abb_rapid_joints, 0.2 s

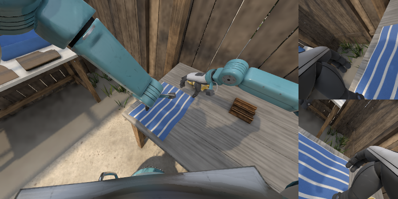R joints 55 63 -58 115 58 -54 21, 491 -240 970, 6 3 -100, 87 50 7, 65, tips 15 7 124, 21 87 125, 4 87 125. L joints 129 -13 -136 109 75 -57 140, 435 -6 971, 2 0 -100, -97 -26 -2, 66, tips 15 -6 124, 21 -87 125, 4 -87 125. Torso joints 346. Base. Camera 129 -6 1394, 60 -5 -80, -8 -100 0
T_ROB_R: MoveAbsJ [55.2,62.7,-58.1,115.1,58.4,-53.9,21.3], vmax, fine, tool0;
T_ROB_R: g_MoveTo 65.5;
T_ROB_R: Set_thumb [15.0,6.6,124.2];
T_ROB_R: Set_index [21.4,87.1,125.2];
T_ROB_R: Set_middle [3.8,86.9,125.0];
T_ROB_L: MoveAbsJ [128.5,-13.2,-135.8,108.8,75.0,-56.9,139.6], vmax, fine, tool0;
T_ROB_L: g_MoveTo 65.7;
T_ROB_L: Set_thumb [15.2,-6.5,124.4];
T_ROB_L: Set_index [21.1,-87.2,125.4];
T_ROB_L: Set_middle [3.7,-87.1,125.1];
Set_torso [345.8];
Set_base [0.0,0.0,0.0];

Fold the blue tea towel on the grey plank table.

T_ROB_R: MoveAbsJ [55.8,59.9,-59.0,110.5,60.1,-52.9,17.1], vmax, fine, tool0;
T_ROB_R: g_MoveTo 65.6;
T_ROB_R: Set_thumb [15.1,6.3,124.2];
T_ROB_R: Set_index [21.4,87.4,125.2];
T_ROB_R: Set_middle [3.9,87.1,125.1];
T_ROB_L: MoveAbsJ [124.3,-13.2,-134.4,106.3,74.8,-61.2,140.7], vmax, fine, tool0;
T_ROB_L: g_MoveTo 65.8;
T_ROB_L: Set_thumb [15.2,-6.3,124.3];
T_ROB_L: Set_index [21.1,-87.4,125.4];
T_ROB_L: Set_middle [3.7,-87.4,125.1];
Set_base [-0.1,-0.1,0.0];
